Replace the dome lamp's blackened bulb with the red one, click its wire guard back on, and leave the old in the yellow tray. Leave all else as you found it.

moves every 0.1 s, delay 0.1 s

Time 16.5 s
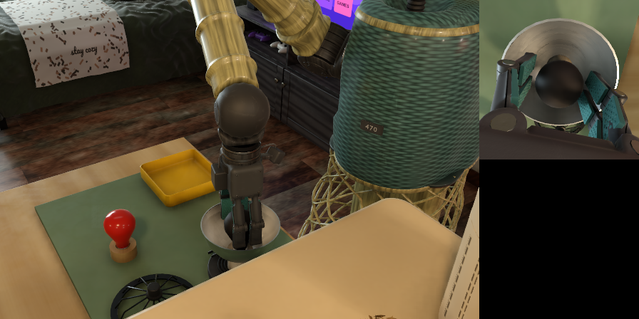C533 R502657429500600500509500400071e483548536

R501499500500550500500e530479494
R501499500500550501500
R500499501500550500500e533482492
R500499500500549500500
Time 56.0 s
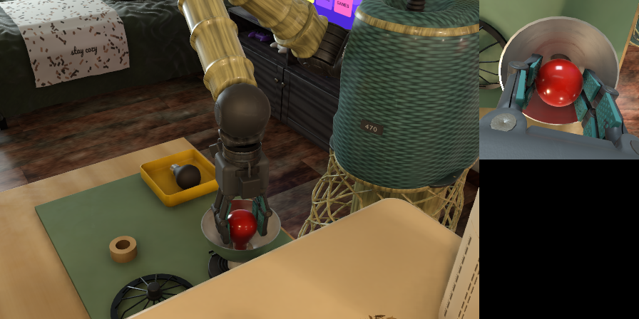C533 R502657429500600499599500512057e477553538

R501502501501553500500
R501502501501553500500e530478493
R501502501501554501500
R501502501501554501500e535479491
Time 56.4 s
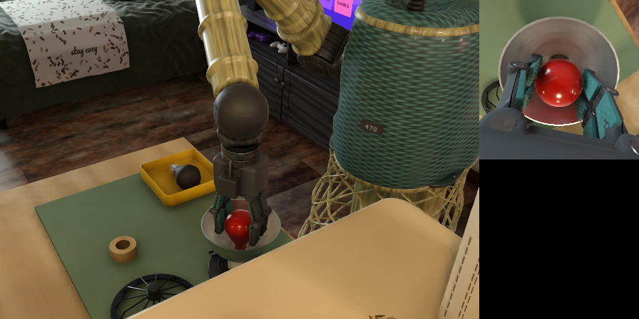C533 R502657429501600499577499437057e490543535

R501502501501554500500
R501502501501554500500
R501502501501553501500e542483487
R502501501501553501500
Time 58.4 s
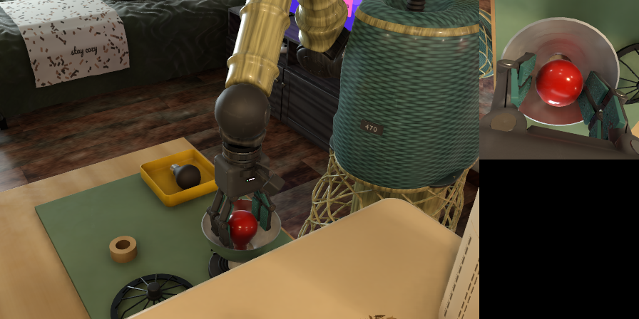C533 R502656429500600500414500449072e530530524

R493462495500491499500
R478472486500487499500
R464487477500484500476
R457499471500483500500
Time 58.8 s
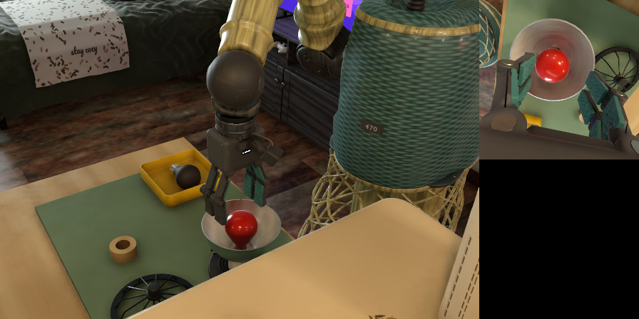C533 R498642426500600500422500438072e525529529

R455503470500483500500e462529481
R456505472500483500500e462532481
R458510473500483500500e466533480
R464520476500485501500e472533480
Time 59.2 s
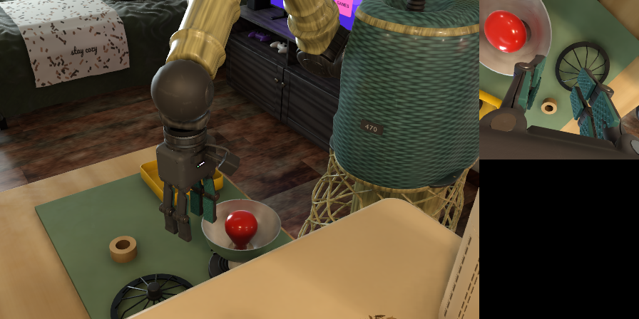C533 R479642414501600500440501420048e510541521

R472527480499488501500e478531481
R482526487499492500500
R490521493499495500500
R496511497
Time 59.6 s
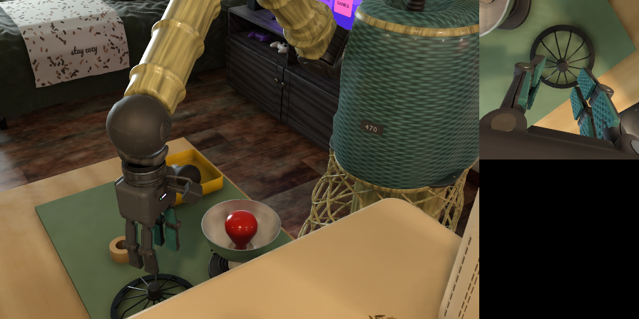C533 R466653405501600501457501410048e499555512

hold
R501500500500500501500
hold
R500502500
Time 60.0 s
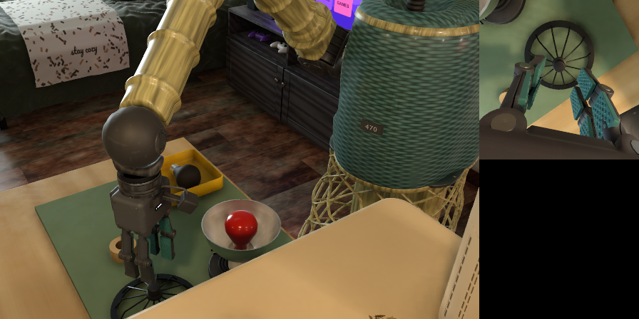C533 R465655404500600500458500409048e499555512

R500510501
R500519501
R500526500
R500528500
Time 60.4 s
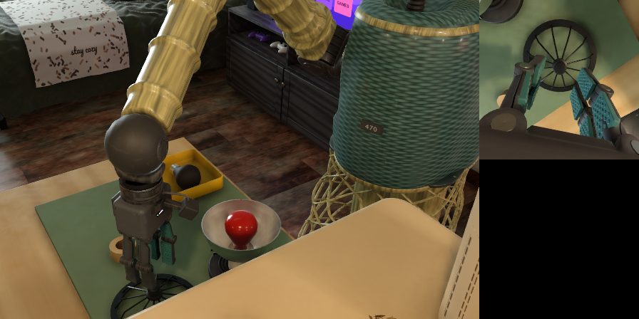C533 R465660404500600500458500409048e498558510

R500523500
R500515500e495507498
R501508500
hold
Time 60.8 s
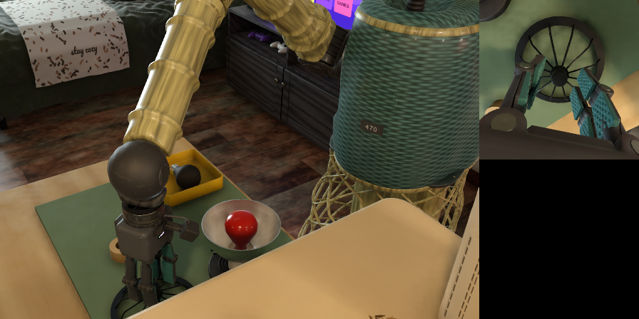C533 R465669404500600500458500409048e496561508

hold
R500499500500500500460
R500500500500500500460
R500500500500500500460
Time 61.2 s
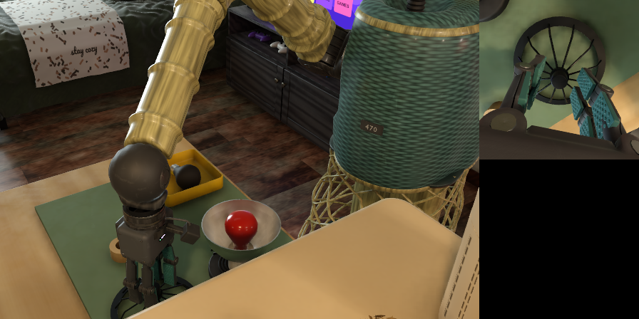C533 R465670404500600500458500409047e496561508

R500499500500500500471
hold
hold
R501498500
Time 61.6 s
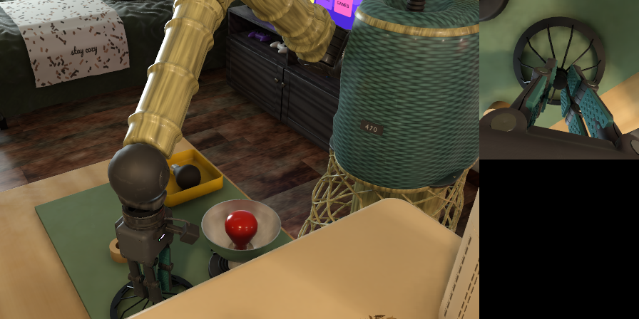C533 R465670404500600500458500409018e496561508

R501489500
R501477500
R500463500
R500454500
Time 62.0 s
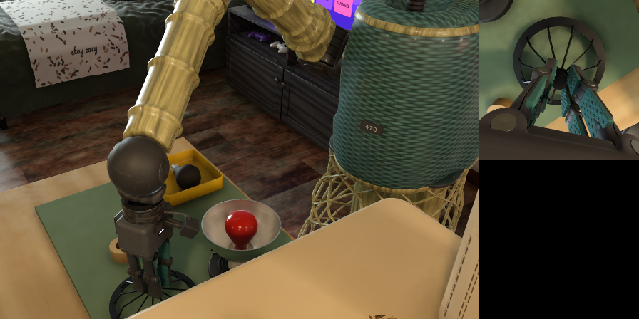C533 R465663404500600500458500409018e498557510

R500447500e505483512
R502446501e505484512
R508449505e509480514
R519457511e514476518
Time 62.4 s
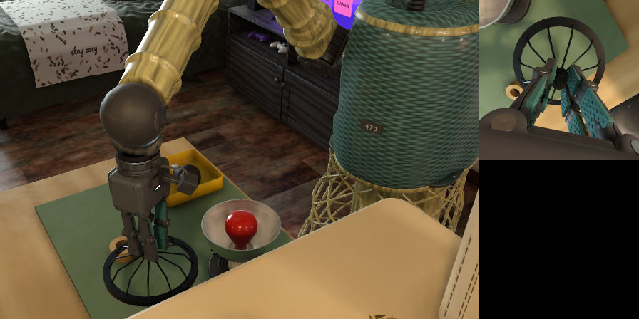C533 R466640405500600500458500409018e501549516

R532473520e517471523
R541491527
R545501530
R546503530
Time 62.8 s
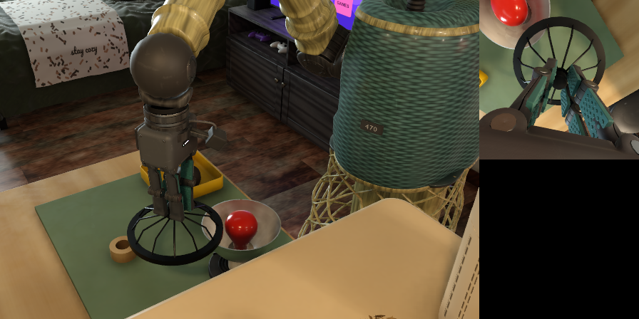C533 R478631413499600500458499409018e508539524

R545503529e519477524
R541502527e516481522
R531502521
R522502514
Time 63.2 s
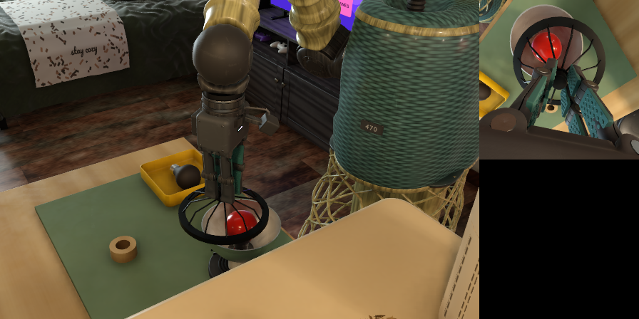C533 R499632427499600500458499409018e518527536

R511501507
hold
R500500500
hold
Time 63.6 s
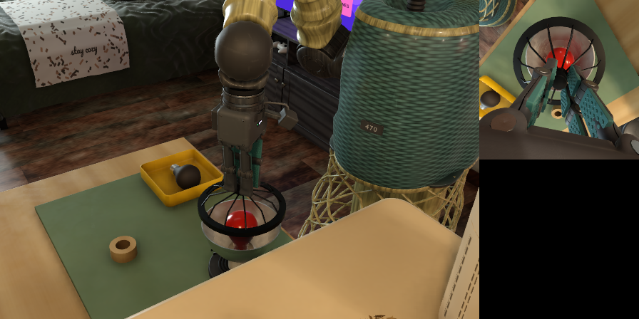C533 R502633430500600500458500409018e520526538

hold
hold
R500510499
R500519499
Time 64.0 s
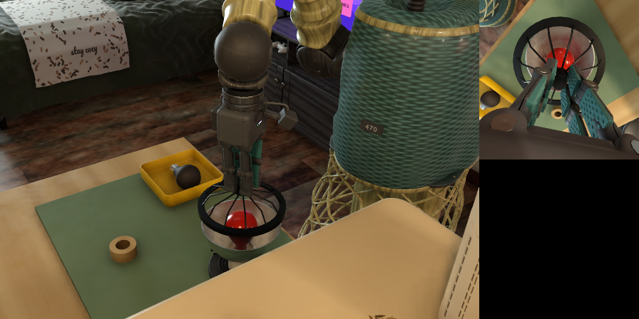C533 R503634429500600500458500409018e520526537

R500521499
R500516500
R500512500e495503496
R501511500
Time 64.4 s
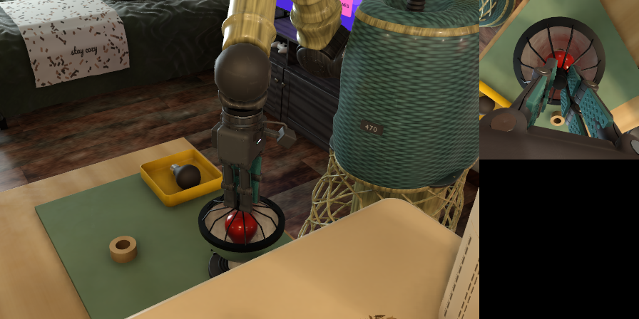C533 R503642429500600500458500409018e518528534

R500513500
R501516500
R501517500
hold
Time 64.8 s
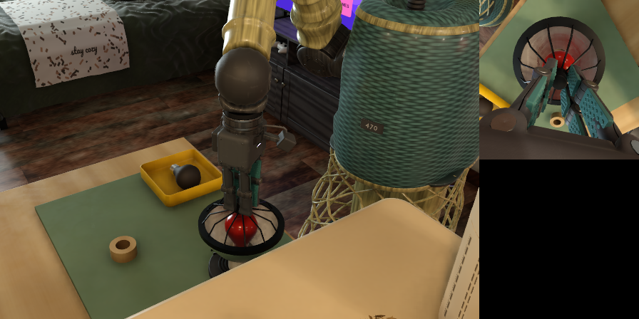C533 R503643429500600499458499409018e518528533

hold
R501519500
R501520500
hold
R501520500
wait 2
R501514500
R501508500
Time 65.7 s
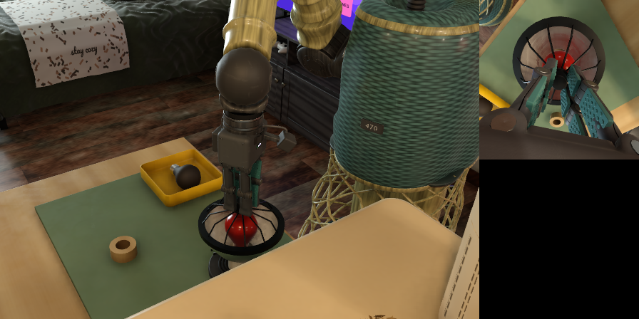C533 R503643429499600499458499409018e519528534

R501503500
R501498500
R501497500
hold
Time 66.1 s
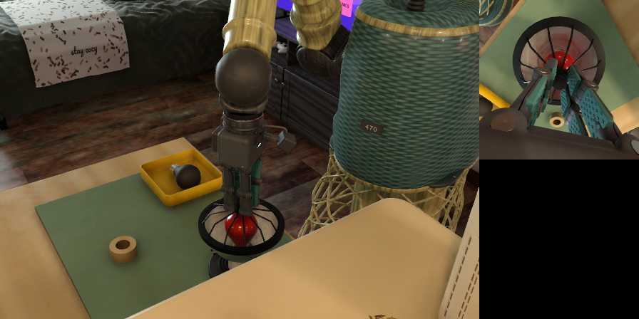C533 R503643429500600500458500409018e519528534

hold
R501497500500500499532
hold
hold
R500501500501500500500
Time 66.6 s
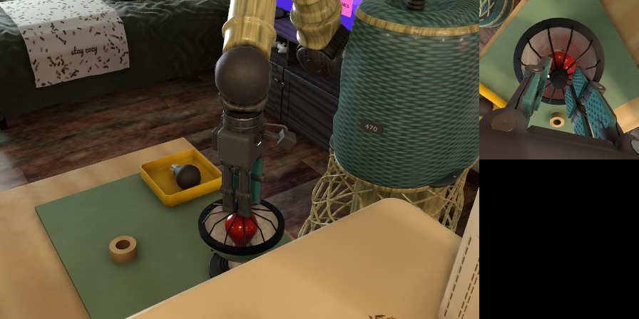C533 R503642429500600499458500409051e519528534

R500497500
R500489500e498499505
R500479500500500500540
R500471501500500500540
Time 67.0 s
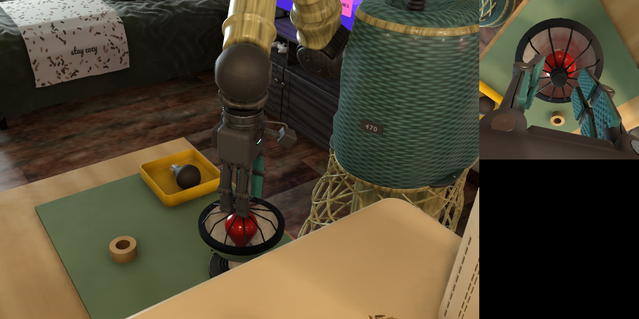C533 R503639429500600500458500409051e519527536

R503464503500500500540
R507460507500500500534e507488519
R509462511e507487522
R511467514e509488522
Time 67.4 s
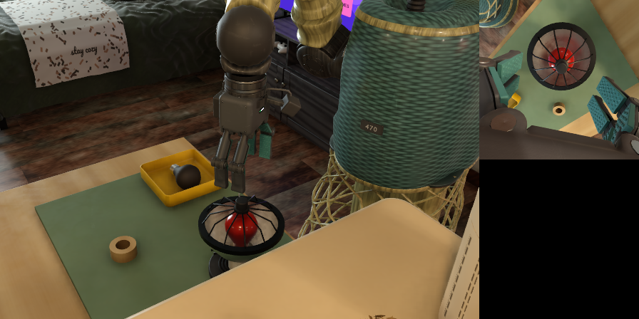C533 R505623431500600500458500409112e522522544

R511475513
R509482511
R505490507
hold
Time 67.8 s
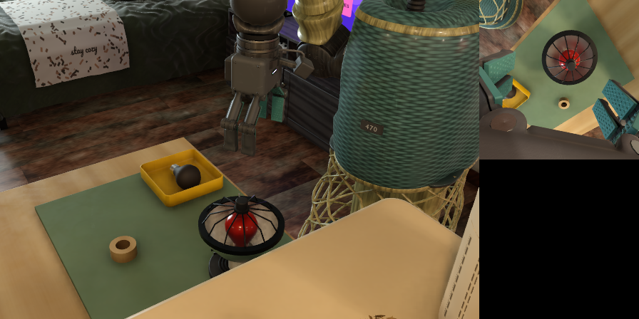C533 R508613436500600500458500409112e525519550

hold
hold
hold
hold
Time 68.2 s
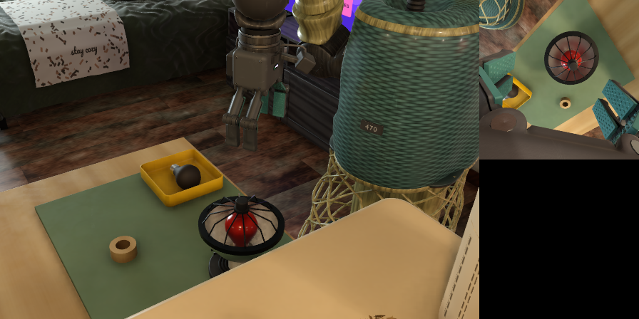C533 R509612437500600500458500409112e525518550

hold
hold
hold
hold
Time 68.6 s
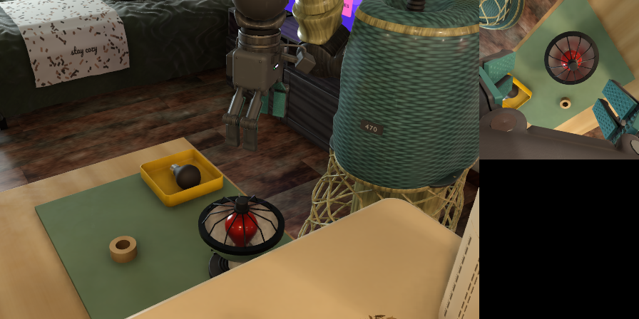C533 R509612437500600500458500409112e525518550

hold
hold
hold
hold
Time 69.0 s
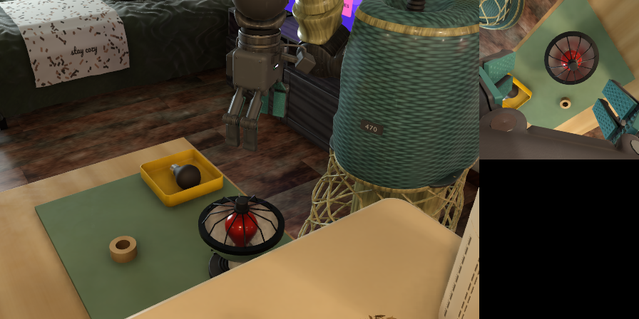C533 R509612437500600500458500409112e525518550

done
